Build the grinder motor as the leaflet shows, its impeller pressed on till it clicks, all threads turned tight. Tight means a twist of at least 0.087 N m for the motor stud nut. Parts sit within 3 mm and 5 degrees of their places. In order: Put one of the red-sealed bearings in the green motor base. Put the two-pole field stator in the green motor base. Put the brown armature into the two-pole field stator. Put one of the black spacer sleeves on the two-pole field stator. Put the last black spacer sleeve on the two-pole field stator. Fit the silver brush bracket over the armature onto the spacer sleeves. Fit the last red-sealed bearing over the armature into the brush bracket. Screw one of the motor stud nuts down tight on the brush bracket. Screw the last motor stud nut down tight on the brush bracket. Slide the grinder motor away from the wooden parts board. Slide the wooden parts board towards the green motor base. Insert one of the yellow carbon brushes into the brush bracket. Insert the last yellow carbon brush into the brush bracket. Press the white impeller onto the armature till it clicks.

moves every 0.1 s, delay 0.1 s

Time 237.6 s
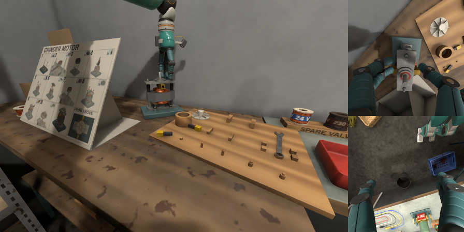C523 R602501199500600500429500571126t500425646i512574647m488574647e593443125 L498512383500600500534501406053t500535646i512466647m488466647e440449335 E544523

L500509501
L500504500
hold
hold
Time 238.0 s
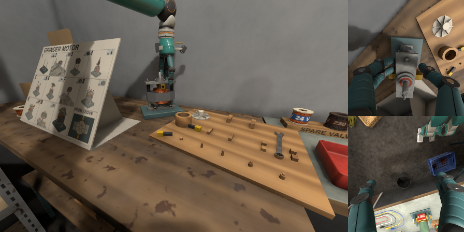C523 R602501199500600500429500571126t500425646i512574647m488574647e593443125 L498516383500600500534500406053t500535646i512466647m488466647e440450335 E544523

Lt500496500i500504500m500504500
Lt500495500i500505500m500505500
Lt500495500i500505500m500505500
Lt500495500i500506500m500505500
Lt500495500i500506500m500506500
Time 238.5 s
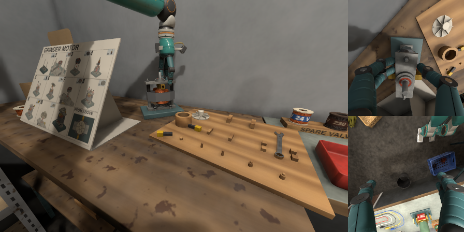C523 R602501199500600500429500571126t500425646i512574647m488574647e593443125 L498516383500600500534500406042t500530646i512471647m488471647e440450335 E544523

Lt500498500i500502500m500502500
Lt500486496i500511497m500511497
Lt500472489i500521493m500521493
Lt500462481i500530488m500530488
Lm500529489
Li500530489m500530489
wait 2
L498499502499498500500
L496498503499495500500
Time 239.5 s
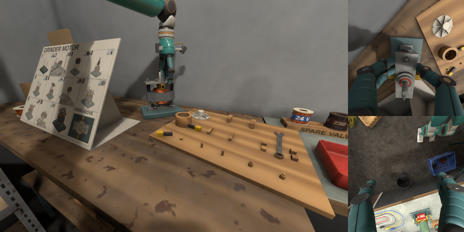C523 R602501199500600500429500571126t500425646i512574647m488574647e593443125 L498516383500600500535500406037t500527645i512473646m488473646e440450335 E544523

L493498505500492500500
L490499507500490500500
L487499508500488500500
L484499510500485500500t500461482i500525490m500528489
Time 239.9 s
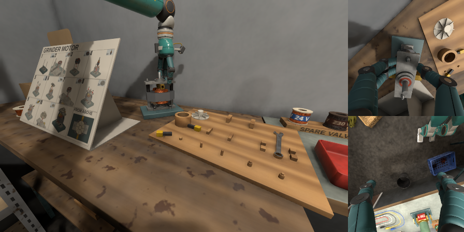C523 R602501199500600500429500571126t500425646i512574647m488574647e593443126 L496516384500600500545499411038t500531645i512477646m488475646e439450335 E544523

L480499512500483500500i500525490
L476499512500482501500
L474499509500481502500
L475499507499482502500
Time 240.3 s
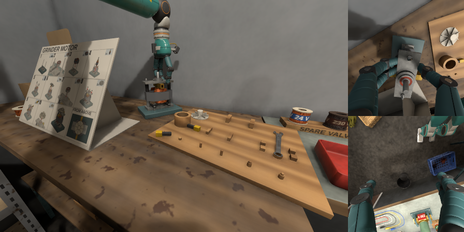C523 R602501199500600500429500571126t500425646i512574647m488574647e593443125 L492516387501600500561500421037t500531645i512477646m488475646e437450335 E544523

L477499506499483501500
L479499506500483501500
L480499506500484501500
L481499506500486500500
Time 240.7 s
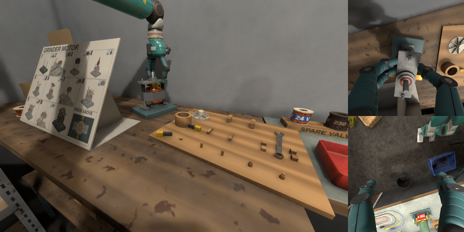C523 R602501199500600500429500571126t500425646i512574647m488574647e593443125 L486516390500600500578500437037t500531645i512477646m488475646e435450334 E544523

L483499506500487500500
L485499506500488501500
L487499505500489501500
L488499505500491500500
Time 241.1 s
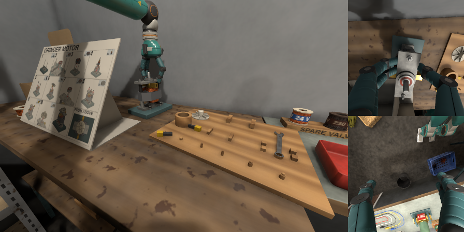C523 R602501199500600500429500571126t500425646i512574647m488574647e593443125 L481516392500600500587500452037t500531645i512477646m488475646e433450334 E544523

L488499505500493500500
L488499505500494501500
hold
L491499502
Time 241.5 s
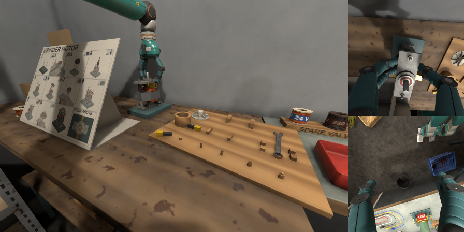C523 R602501199500600500429500571126t500425646i512574647m488574647e593443125 L480516393501600500590500457037t500531645i512478646m488476646e433450334 E544523

hold
hold
hold
L495499500500500501500
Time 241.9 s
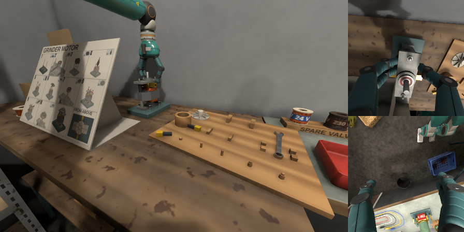C523 R602501199500600500429500571126t500425646i512574647m488574647e593443125 L480516393501600500591499458037t500531645i512478646m488476646e433451334 E544523

L498499500500502501500t500468488i500518493m500520493
L500499500500503500500t500489497i500507498m500507498
L501499500500504500500t500501500i500500501m500499500
Lt500503500i500499500m500498500
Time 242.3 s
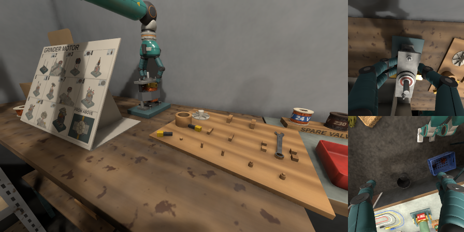C523 R602501199500600500429500571126t500425646i512574647m488574647e593443125 L480516393500600500588500453041t500533645i512476647m488474646e434451334 E544523

Lt500503500i500498500m500497500
Lt500504500i500497499m500496500
Lt500505500i500490500m500493500
Lt500502500
